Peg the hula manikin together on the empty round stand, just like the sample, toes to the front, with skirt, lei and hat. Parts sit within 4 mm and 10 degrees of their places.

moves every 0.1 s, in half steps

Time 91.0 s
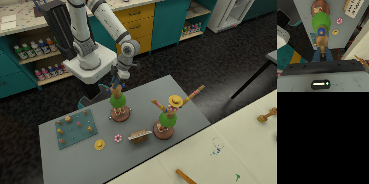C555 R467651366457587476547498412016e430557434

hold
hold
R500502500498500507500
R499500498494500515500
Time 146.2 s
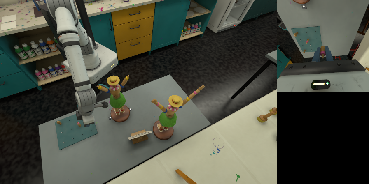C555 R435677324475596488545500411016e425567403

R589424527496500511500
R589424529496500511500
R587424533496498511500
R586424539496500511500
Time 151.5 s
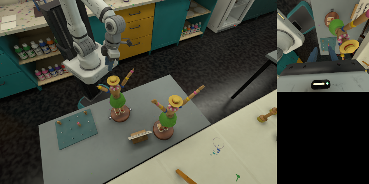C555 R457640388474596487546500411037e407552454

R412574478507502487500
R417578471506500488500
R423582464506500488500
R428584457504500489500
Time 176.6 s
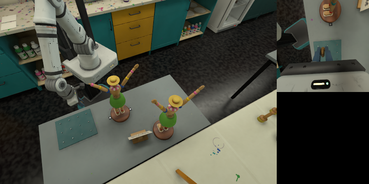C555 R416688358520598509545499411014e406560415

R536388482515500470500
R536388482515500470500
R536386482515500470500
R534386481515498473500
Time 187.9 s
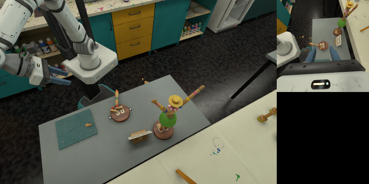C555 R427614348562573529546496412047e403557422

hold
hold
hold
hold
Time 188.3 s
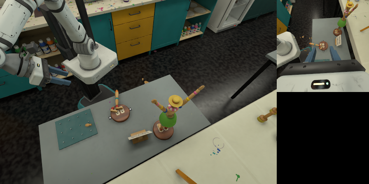C555 R427614348562573529546496412047e403557422

hold
hold
hold
hold
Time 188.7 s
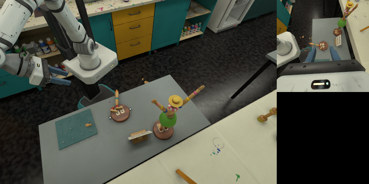C555 R427614348562573529546496412047e403557422

hold
hold
hold
hold
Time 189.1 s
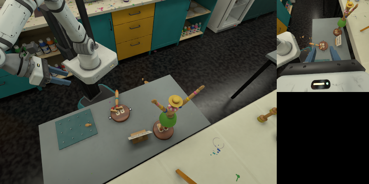C555 R427614348562573529546496412047e403557422

hold
hold
R502502503500498500500
R513512520500486500500
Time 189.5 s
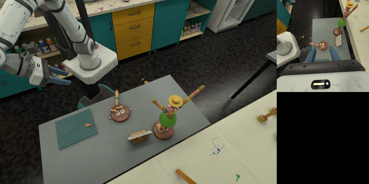C555 R427614348562573529547496412047e403557422

R528526542501470502500
R542538566502452503500
R549546586502440503500
R550546596503434500500
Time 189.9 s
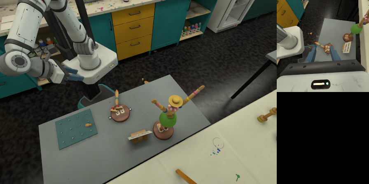C555 R435622361548573548573498431047e407557423

R546544598504432499500
R545542597506430495500
R544538595507430489500
R543536594507432487500
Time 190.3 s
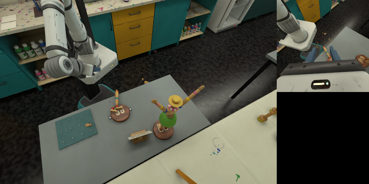C555 R445632382519570569597496477047e414556426

R541534592507432487500
R540534590508434484500
R539534589510434480500
R538534587510434477500
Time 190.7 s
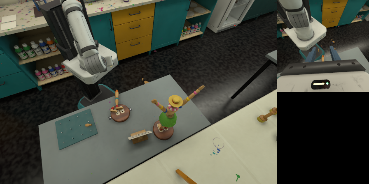C555 R454639402490565576595484526047e421556429

R539536586512436476500
R541538588513438475500
R539538586513438475500
R539540586513440472500
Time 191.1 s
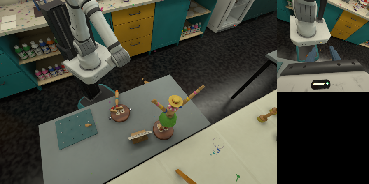C555 R462647419468562571572467561047e429557433

R541542585514440469500
R539542586515440468500
R541544588515442468500
R543548588517442466500
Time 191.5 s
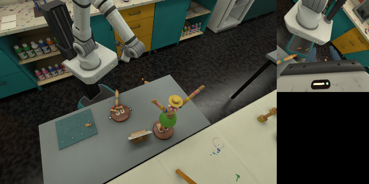C555 R471657440450565557523446581047e438558438

R542548586517442466500
R542550586517442466500
R542550589517442466500
R543552591517444466500
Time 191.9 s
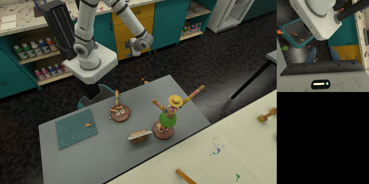C555 R480668459444571541473437572047e448561447

R545552590519444465500
R545550590519442465500
R545550590516442465500
R546550591516442465500
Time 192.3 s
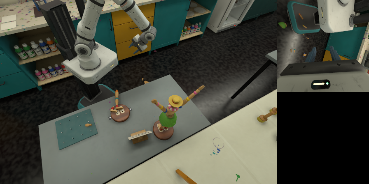C555 R488677476446579528436440547047e456565458

R546550591517442466500
R546548591517442466500
R544546592517442466500
R545544594517442466500
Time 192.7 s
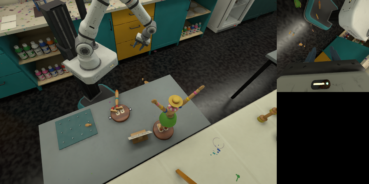C555 R498689499458590515409458499047e461570471

R544542595515440468500
R542540596514440466500
R541536598514440466500
R540532596514442469500
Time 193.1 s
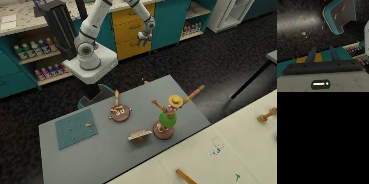C555 R507698519475596509413482454047e464575484

R536530591511446471500
R526522576508458478500
R519514556506470482500
R512506529504484489500
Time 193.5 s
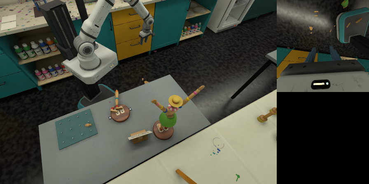C555 R512703536488599508431498427047e464580493

R505502509
hold
hold
R500522487491504502500
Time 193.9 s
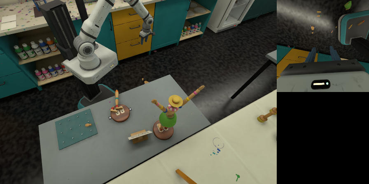C555 R513703537490599509433500426047e464580494

R496548472482508504500
R494574459472514504500
R491590446462516504500
R492600438457518500500
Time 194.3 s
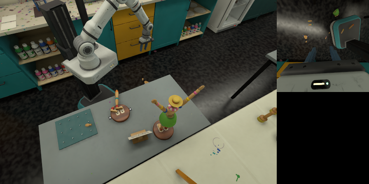C555 R511721527486598486426481436047e470589499

R492604435456518496500
R491602433457516490500
R490602435457512488500
R491602436461510482500
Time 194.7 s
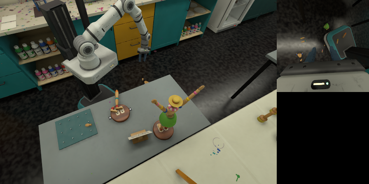C555 R510741514489591461418469451047e478607508

R492602435463508478500
R492602438466504476500
R492602441469502473500
R493604442473498473500
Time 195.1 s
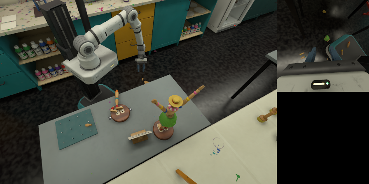C555 R508763501501579439411473463047e482630516

R493604442477494470500
R493604442482492471500
R494602444488490471500
R494598447492488473500
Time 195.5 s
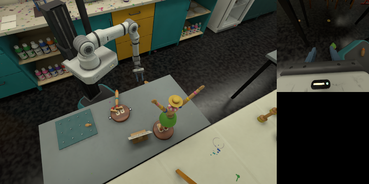C555 R507786488520568429409487462047e483655520

R491590453496488475500
R492572463500488480500
R495552474499490486500
R497526487
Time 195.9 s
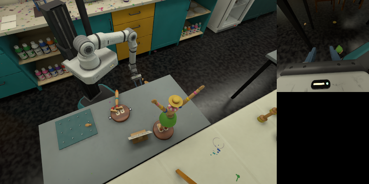C555 R505803479536561430411499454047e481673518

R498508497
R500500500502500499500
hold
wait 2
R502498499
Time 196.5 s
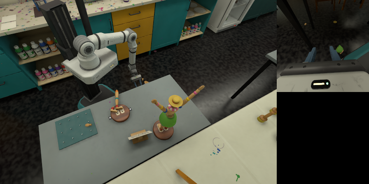C555 R505803479536561430411500454047e481674518

R503498498 B498500500
R506500495 B496500500
R508500494 B495500500
R511500491 B493500500
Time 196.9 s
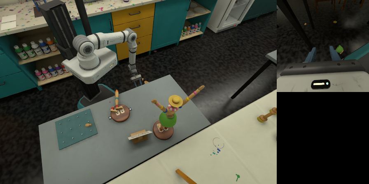C555 R505803479536561430411500454047e481674518

R514500492 B492500500
R515500490 B491500500
R516500488 B489500500
R517500486 B488500500
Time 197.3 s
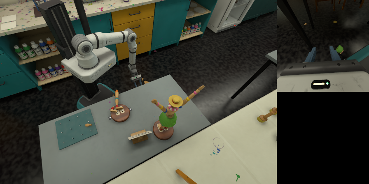C555 R505803479536562430411500454047e480674518

R519498485 B487500500
R522500483 B486500500
R523500484 B485500500
R525500483 B484500500
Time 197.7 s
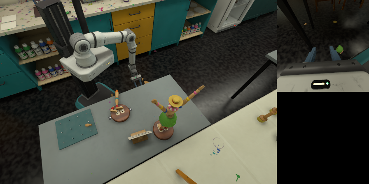C555 R505803479536561430411500454047e478674517

R525500480 B484500500
R525500480 B484500500
R525500480 B484500500
R525498483 B483500500
